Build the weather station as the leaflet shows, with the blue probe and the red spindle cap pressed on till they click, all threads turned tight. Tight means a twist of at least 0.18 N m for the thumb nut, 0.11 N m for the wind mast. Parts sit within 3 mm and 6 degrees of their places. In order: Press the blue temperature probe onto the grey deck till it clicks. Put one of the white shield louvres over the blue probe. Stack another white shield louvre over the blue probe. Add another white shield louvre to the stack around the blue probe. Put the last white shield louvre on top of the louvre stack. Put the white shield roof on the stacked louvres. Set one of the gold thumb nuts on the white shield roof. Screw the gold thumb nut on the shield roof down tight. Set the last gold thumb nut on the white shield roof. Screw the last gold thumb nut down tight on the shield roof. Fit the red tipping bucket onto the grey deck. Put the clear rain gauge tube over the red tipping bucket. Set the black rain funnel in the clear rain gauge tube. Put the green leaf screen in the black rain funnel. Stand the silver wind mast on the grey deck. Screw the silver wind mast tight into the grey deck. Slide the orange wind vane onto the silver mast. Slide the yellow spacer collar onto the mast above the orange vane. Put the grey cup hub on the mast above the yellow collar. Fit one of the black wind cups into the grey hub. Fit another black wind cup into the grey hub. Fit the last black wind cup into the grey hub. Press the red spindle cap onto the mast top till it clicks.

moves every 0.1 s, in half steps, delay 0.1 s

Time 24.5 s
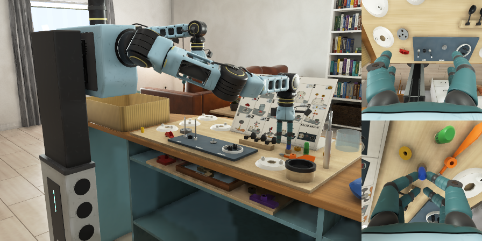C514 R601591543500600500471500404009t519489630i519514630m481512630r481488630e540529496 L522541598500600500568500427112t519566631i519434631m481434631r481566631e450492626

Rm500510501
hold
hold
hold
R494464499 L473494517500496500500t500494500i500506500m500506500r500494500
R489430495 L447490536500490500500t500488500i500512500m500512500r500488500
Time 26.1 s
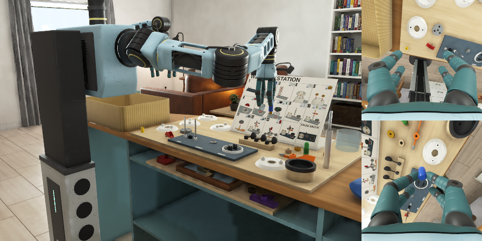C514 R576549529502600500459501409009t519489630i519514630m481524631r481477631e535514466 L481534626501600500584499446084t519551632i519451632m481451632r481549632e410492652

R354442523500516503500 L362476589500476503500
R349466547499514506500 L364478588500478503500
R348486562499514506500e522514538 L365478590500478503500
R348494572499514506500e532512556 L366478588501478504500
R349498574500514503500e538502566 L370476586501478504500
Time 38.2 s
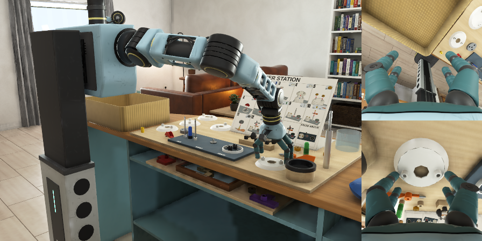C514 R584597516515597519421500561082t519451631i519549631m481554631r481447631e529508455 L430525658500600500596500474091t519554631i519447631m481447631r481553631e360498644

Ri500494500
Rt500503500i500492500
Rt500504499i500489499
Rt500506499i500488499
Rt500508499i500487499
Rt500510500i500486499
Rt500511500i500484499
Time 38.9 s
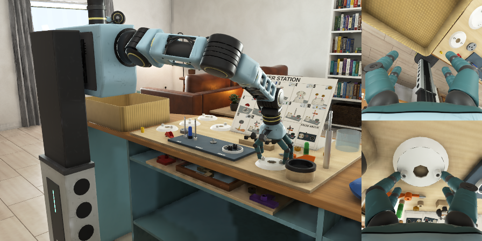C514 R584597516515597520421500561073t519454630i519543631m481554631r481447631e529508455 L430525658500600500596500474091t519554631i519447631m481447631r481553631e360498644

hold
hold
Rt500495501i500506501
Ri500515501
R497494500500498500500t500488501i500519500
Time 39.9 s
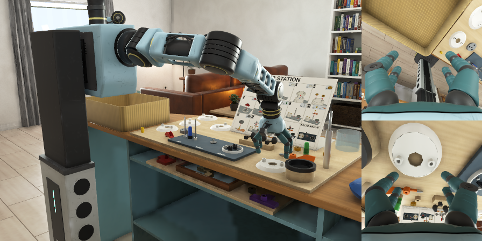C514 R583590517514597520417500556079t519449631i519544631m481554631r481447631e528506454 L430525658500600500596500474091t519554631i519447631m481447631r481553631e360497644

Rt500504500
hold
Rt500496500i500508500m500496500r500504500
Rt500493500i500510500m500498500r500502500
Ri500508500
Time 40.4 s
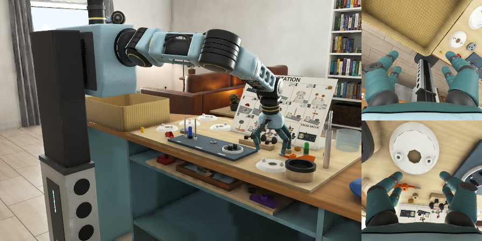C514 R582588517513597521415500553072t519455631i519543631m481553631r481447631e527505453 L430525658500600500596500474091t519554631i519447631m481447631r481553631e360497644

hold
hold
R505498487485512510500
R511498470464526526500
R512512465459530529500
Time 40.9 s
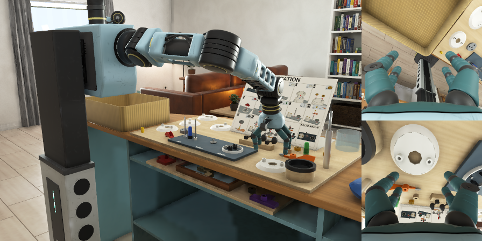C514 R583588516511598517417500555086t519449631i519551631m481552631r481449631e528505454 L430525658500600500596500474091t519554631i519447631m481447631r481553631e360498644

R509532471469524522500
R503548483
R500554493
R497542495497502502500
hold
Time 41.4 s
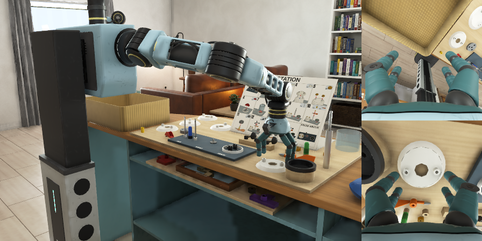C514 R584595512500600500424500565086t519449631i519551631m481552631r481449631e532512461 L430525658500600500596500474091t519554631i519447631m481447631r481553631e360498644

R499510498
hold
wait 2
Rt500503500i500498500
Rt500507500i500491500
Ri500491500
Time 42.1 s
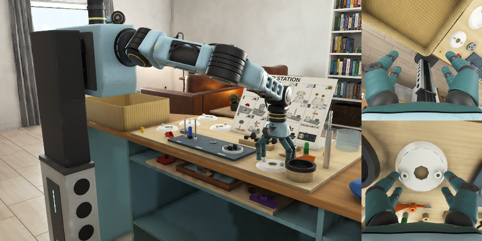C514 R584598512500600500424500565085t519449631i519551631m481552631r481449631e533514462 L430525658500600500596500474091t519554631i519447631m481447631r481553631e360498644

hold
Rt500503500i500493500
Rt500505500i500490500
Rt500506500i500487499
Rt500508501i500486499
Rt500509501i500484499
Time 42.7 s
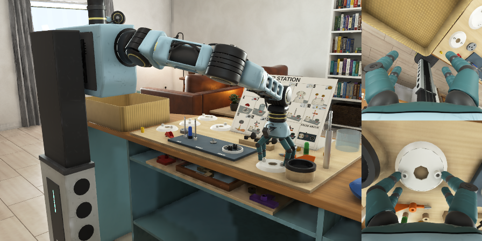C514 R584598512500600500424500566073t519454631i519544631m481552631r481449631e533514462 L430525658500600500596500474091t519554631i519447631m481447631r481553631e360498644

Rt500511501i500483499
hold
hold
R487468509500494500500
R474434519500488500500
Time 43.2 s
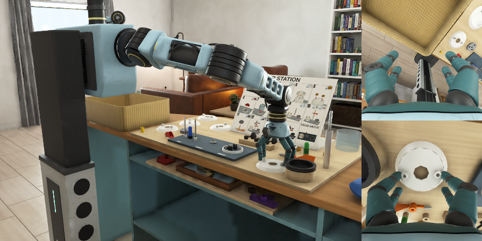C514 R584598511500600500424500566072t519454632i519543631m481552631r481449631e533514462 L430525658500600500596500474091t519554631i519447631m481447631r481553631e360498644

R461394531500482500500
R450368536500478500500
R446352541500476500500
R443346544500474500500
R443344544500472503500
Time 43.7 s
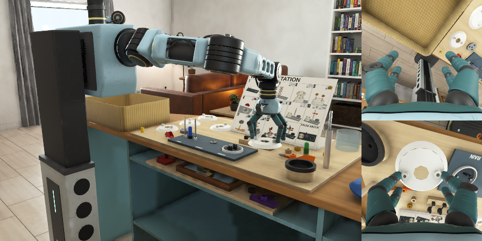C514 R576576518501600500417501555072t519455632i519543631m481552631r481449631e531508458 L430525658500600500596500474091t519554631i519447631m481447631r481553631e360498644

R441342542500472503500
R441342542500472503500
R441344542500472503500
R441346542498472501500
R445354540498474501500
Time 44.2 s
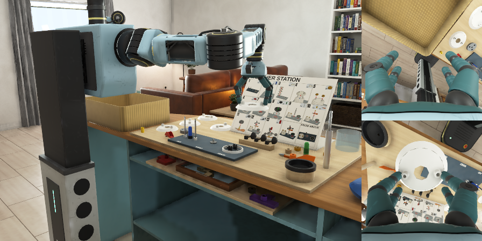C514 R565546527501600500408501539072t519455632i519543631m481552631r481449631e531504458 L430525658500600500596500474091t519554631i519447631m481447631r481553631e360497644

R453378534500478500500e532494548
R464406526500484503500e528490542
R476442515500490503500e519490526
Re510494517
hold
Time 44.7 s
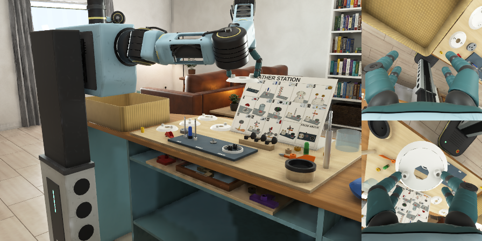C514 R558526532500600500404500528072t519455632i519543631m481552631r481449631e536503466 L430525659500600500596500474091t519554631i519447631m481447631r481553631e360497644

hold
hold
R499498498
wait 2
B500499500
hold
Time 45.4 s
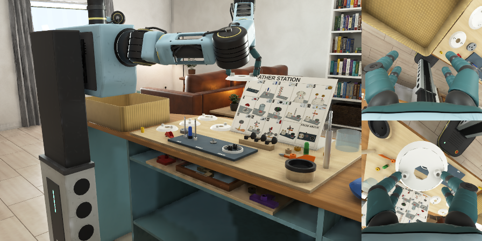C514 R558525533500600500404500527072t519455632i519543631m481552631r481449631e537503467 L430525659500600500596500474091t519554631i519447631m481447631r481553631e360498644

hold
hold
hold
hold
hold
hold
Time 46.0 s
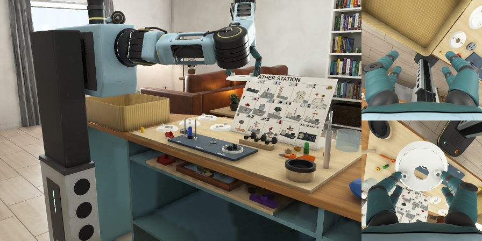C514 R558525532500600500404500527072t519455632i519543631m481552631r481449631e537503467 L430525658500600500596500474091t519554631i519447631m481447631r481553631e360498644

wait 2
L507500468498504501500
L516502437496510501500
L534514404492518503500
L550530388490522503500
L568556392488524504500
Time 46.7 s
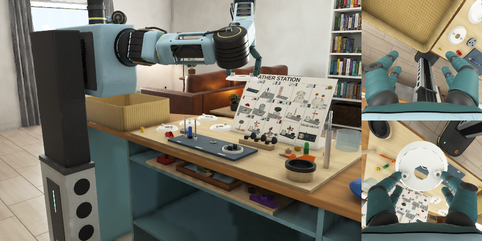C514 R558525532500600500404500527072t519455632i519543631m481552631r481449631e537503467 L433525651500600499595500470091t519554631i519447631m481447631r481553631e362497645

L581578407486526505500
L591596428486526505500
L596606441486526505500e602508533
L597612450488524504500e610514527
L598614454490524503500e611524521
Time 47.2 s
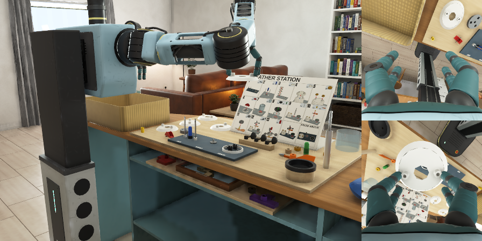C514 R558525532500600500404500527072t519455632i519543631m481552631r481449631e537503467 L448540634494599491589501454091t519554631i519447631m481447631r481553631e377497651

L598616464490524503500
L600618478491524504500
L598618499491524504500
L598620516492524503500
L590618529492522503500
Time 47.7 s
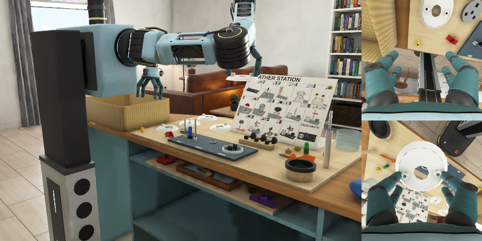C514 R558525532500600500404500527072t519455632i519543631m481552631r481449631e537503467 L468562629488598485580501440091t519554631i519447631m481447631r481553631e400503654

L578614533494520502500
L557596528496516501500
L536576519
L517548510
hold
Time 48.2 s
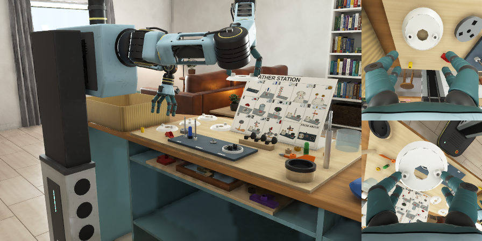C514 R558525532500600500404500527072t519455632i519543631m481552631r481449631e537503466 L482582634482597482572500431091t519554631i519447631m481447631r481553631e417513650

L500510503
hold
hold
hold
hold
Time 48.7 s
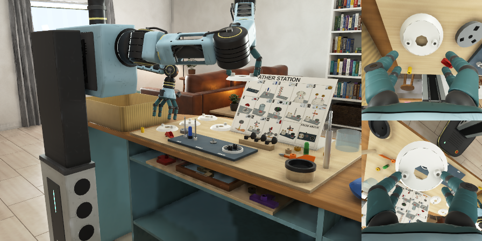C514 R558525532500600500404500527072t519455632i519543631m481552631r481449631e537503466 L483586635483597482572500430091t519554631i519447631m481447631r481553631e418514650

hold
L496500501
L494500502
hold
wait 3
L499522498
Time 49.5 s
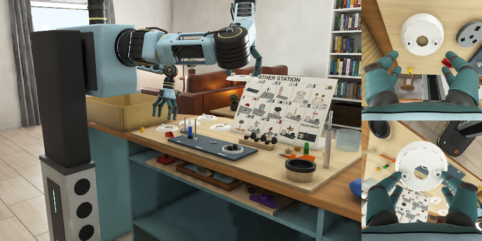C514 R558525532500600500404500527072t519455632i519543631m481552631r481449631e537503466 L483586635483597482572500430091t519554631i519447631m481447631r481553631e418514650

L499546498
L499562498
L498560501
L497542500
L497522500
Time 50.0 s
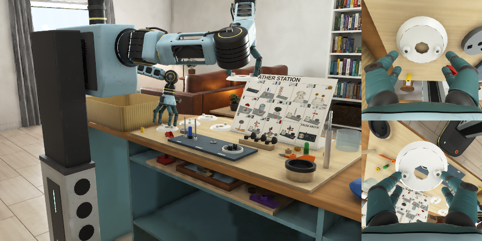C514 R558525532500600500404500527072t519455632i519543631m481552631r481449631e537503466 L483594635483597482572500430091t519554631i519447631m481447631r481553631e419518648

L497508500
hold
hold
Lt500491500i500507500
Li500510500
Li500510500
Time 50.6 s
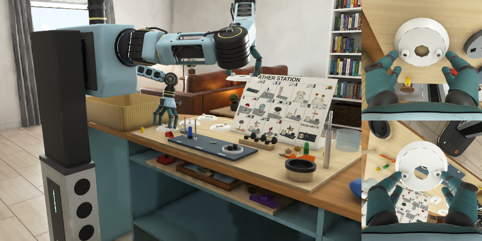C514 R558525532500600500404500527072t519455632i519543631m481552631r481449631e537503466 L483597635483597482572500430090t519553631i519447631m481447631r481553631e420519648

Lt500497500i500507500
Li500508500
Lt500496501i500511499
Lt500494501i500512499
Lt500492501i500513499
Lt500489500i500514499
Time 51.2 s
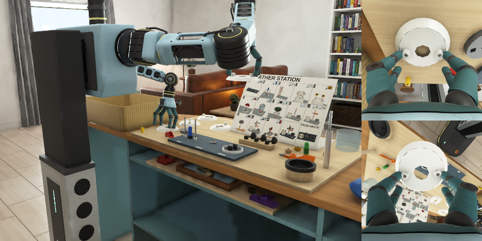C514 R558525532500600500404500527072t519455632i519543631m481552631r481449631e537503466 L483597635483597482572500430074t519547631i519457631m481447631r481553631e419519648

Lt500487500i500515499
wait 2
L499470496
L503436490
L510400476500502500500
L516378461e513444505
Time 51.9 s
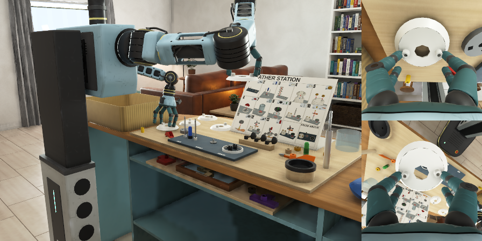C514 R558525532500600500404500527072t519455632i519543631m481552631r481449631e537503466 L483595635483597483572500430073t519545631i519456631m481447631r481553631e419518649

L522368445
L528366433501504502500
L537382414
L546404396500504503500
L556436379498504501500
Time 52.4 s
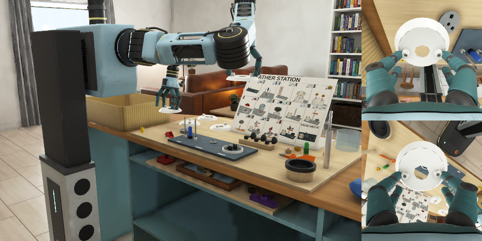C514 R558525532500600500404500527072t519455632i519543631m481552631r481449631e537503466 L489569625483597484570500429073t519545631i519456631m481447631r481553631e423507649

L559464366
L563486361
L562502360499502498500
L558518365499502498500
L553530376499502498500
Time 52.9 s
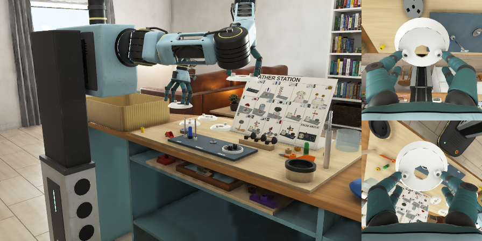C514 R558525532500600500404500527072t519455632i519543631m481552631r481449631e537503466 L501562600482597484569501428073t519545631i519456631m481447631r481553631e440505638

L540540408499502498500
L524544441
L511534470
L502520489
hold
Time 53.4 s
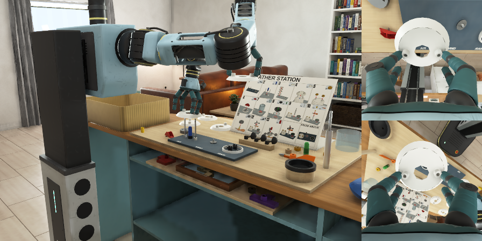C514 R558525532500600500404500527072t519455632i519543631m481552631r481449631e537503467 L509568582481597484568501427073t519545631i519456631m481447631r481553631e451509626

hold
hold
hold
L498502501499500498500
L500504503498498497500
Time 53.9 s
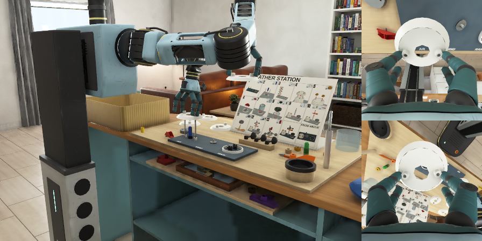C514 R558525532500600500404500527072t519455632i519543631m481552631r481449631e537503467 L509570582482597483568500427073t519545631i519456631m481447631r481553631e451509626

L500508503
L498510501
L497512500
L497514500
L497516500
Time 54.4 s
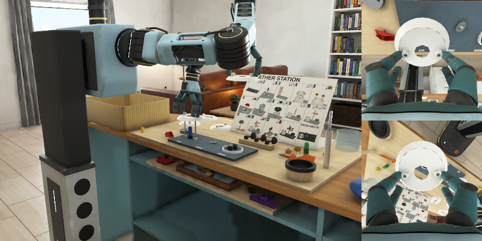C514 R558525532500600500404500527072t519455632i519543631m481552631r481449631e537503467 L510571582483597482569498427073t519545631i519456631m481447631r481553631e451510626

L497516500
L496514501
L496512501
L496508501
L497506500
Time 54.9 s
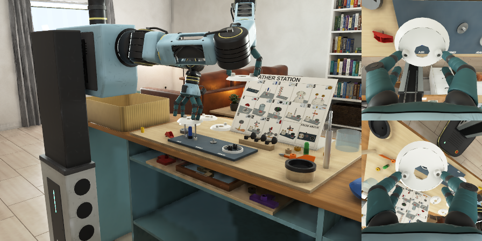C514 R558525532500600500404500527072t519455632i519543631m481552631r481449631e537503467 L510574582483597482569498427073t519545631i519456631m481447631r481553631e451512626

L497506500
L497508500
L496508501
hold
hold
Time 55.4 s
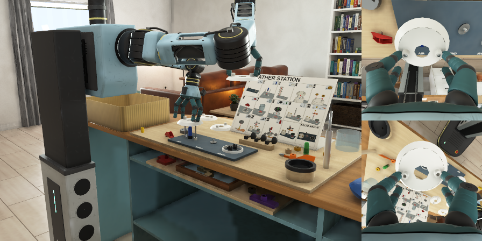C514 R558525532500600500404500527072t519455632i519543631m481552631r481449631e537503467 L510576582483597482569498427073t519545631i519456631m481447631r481553631e451512626

hold
hold
L497518500
L497538500
L497558500
L497564500
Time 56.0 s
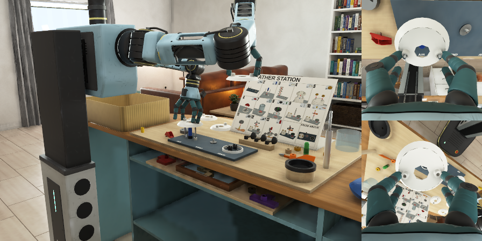C514 R558525532500600500404500527072t519455632i519543631m481552631r481449631e537503467 L510579582483597482569498427073t519545631i519456631m481447631r481553631e451514626

L498560501
L497552500499500498500
L496540501
L496532501
L496520501500500500500
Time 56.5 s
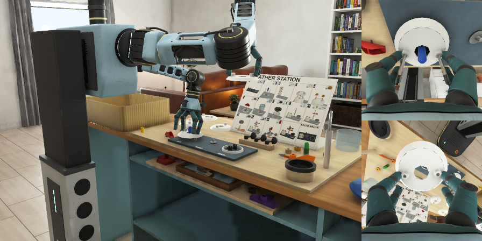C514 R558525532500600500404500527072t519455632i519543631m481552631r481449631e537503467 L510590582483597482569498427073t519545631i519456631m481447631r481553631e451519623

hold
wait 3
Lt500499500i500501500
Lt500499500i500499500
Lt500502500i500498500m500498500r500502500
Lt500504500i500497500m500495500r500505500
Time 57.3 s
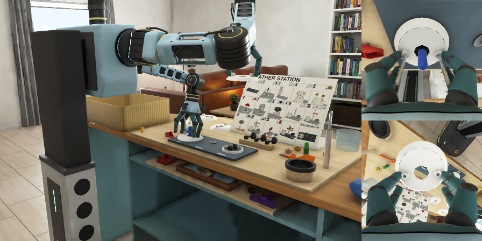C514 R558525532500600500404500527072t519455632i519543631m481552631r481449631e537503467 L510593582483597482569498427076t519546631i519454631m481447631r481553631e451520623

Lt500509500i500490500m500494500r500506500
Lm500499500r500501500
Lm500502500r500498500
Li500498500
R489506508500488500500
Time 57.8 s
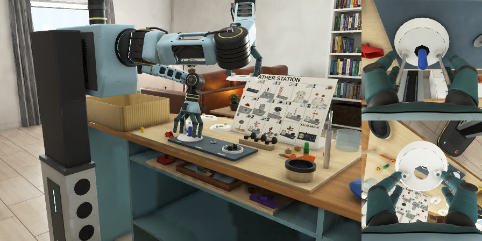C514 R558525532500600500404500527072t519455632i519543631m481552631r481449631e537503467 L510593582483597482569498427094t519555631i519445631m481444631r481556631e451520623

R474520526500464500500
R455536544500434500500 L497482500
R437550563500408500500 L497452500
R426560575502392499500 L497414502
R419566580502384499500 L493380505
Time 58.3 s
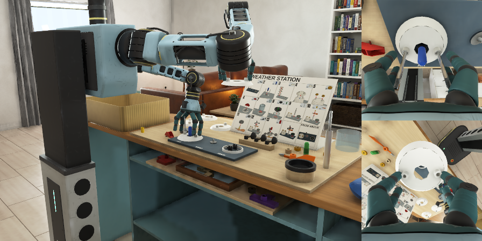C514 R552531539500600500400500493072t519455632i519543631m481552631r481449631e538504469 L510589582483597482569498427094t519555631i519445631m481445631r481555631e451519623

R416566582502380499500 L476370522502490499500
R416566582502378499500 L449382549503470498500
R415566583500378500500 L423402578505450497500
R416566585500378500500 L405418598505438497500
R415568583503378500500 L394428606508434497500
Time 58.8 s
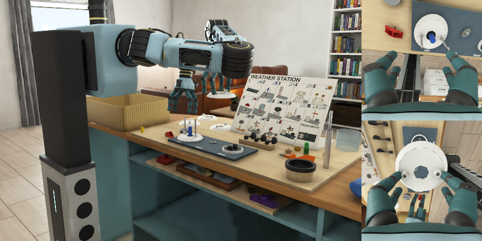C514 R536544555501600500437500422072t519455632i519543631m481552631r481449631e542511481 L503567590489598482579498439094t519555631i519445631m481445631r481555631e444509634

R416568582503378500500e506532584 L392432607509432499500
R418568581503378500500 L391436605510432500500e361460567
R418568581503378500500 L394436606508432501500e358458553
R419568580503380500500 L392436607508432501500e358466538
R423570578503384500500 L392436607508432501500e355470525
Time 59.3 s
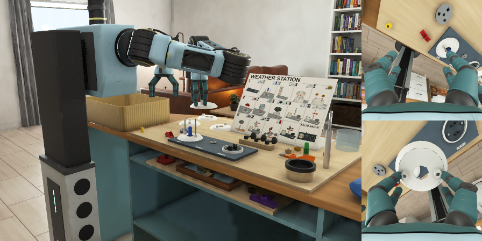C514 R520558571500600500515500401072t519455632i519543631m481552631r481449631e543518498 L483554610499599484598498480094t519555631i519445631m481445631r481555631e417501651

R433568565503402500500 L392436607510432503500
R453564544503432500500 L394436606511432505500
R473550524503462500500 L394436606509432506500
L395436605509432506500
L395436605507432507500
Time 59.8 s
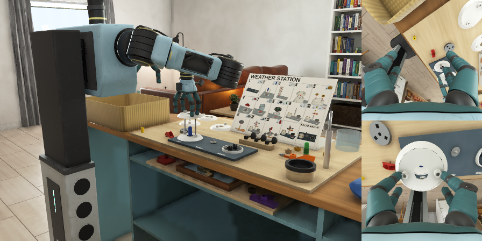C514 R510570582499600500563501423072t519455632i519543631m481552631r481449631e541523511 L462542632504600491597498526094t519555631i519445631m481445631r481555631e388496654

R499504498502498499500 L395436605509432509500
L398436605509432509500
L400438601509434509500
L412446590507442510500
L428456571506452508500
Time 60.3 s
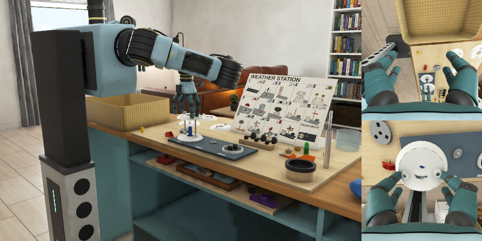C514 R509571582499600501565501424072t519455632i519543631m481552631r481449631e540524512 L443530652503600498576499565094t519555631i519445631m481445631r481555631e369496648

L451470548505468507500
hold
L487492509502492503500
hold
hold
